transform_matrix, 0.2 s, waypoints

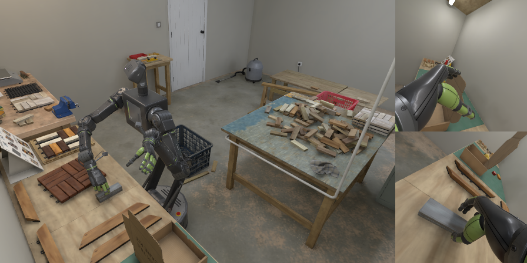R 448 170 60, 0 0 -100, -2 100 0, 59, tips 15 10 124, 24 83 125, 7 84 125, -10 40 66, -21 39 60. L 391 502 413, 92 20 -35, 8 -94 -34, 96, tips 15 12 123, 21 -106 124, 4 -106 125, -13 -107 122, -28 -104 102. Base. Camera 770 1291 1126, -58 -61 -54, -73 68 1
right matrix: -1.000 -0.017 0.002 0.448 -0.017 1.000 -0.002 0.170 -0.002 -0.002 -1.000 0.060; gripper: 0.059; thumb: 0.015 0.010 0.124; index: 0.024 0.083 0.125; middle: 0.007 0.084 0.125; ring: -0.010 0.040 0.066; little: -0.021 0.039 0.060
left matrix: 0.393 0.078 0.916 0.391 -0.288 -0.936 0.203 0.502 0.873 -0.343 -0.345 0.413; gripper: 0.096; thumb: 0.015 0.012 0.123; index: 0.021 -0.106 0.124; middle: 0.004 -0.106 0.125; ring: -0.013 -0.107 0.122; little: -0.028 -0.104 0.102
base: 0.000 0.000 0.000

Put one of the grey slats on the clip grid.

right matrix: -1.000 -0.017 0.001 0.421 -0.017 1.000 -0.002 0.171 -0.001 -0.002 -1.000 0.042; gripper: 0.051; thumb: 0.015 0.014 0.124; index: 0.024 0.080 0.125; middle: 0.007 0.081 0.125
left matrix: 0.392 0.074 0.917 0.391 -0.289 -0.937 0.199 0.501 0.874 -0.343 -0.346 0.413
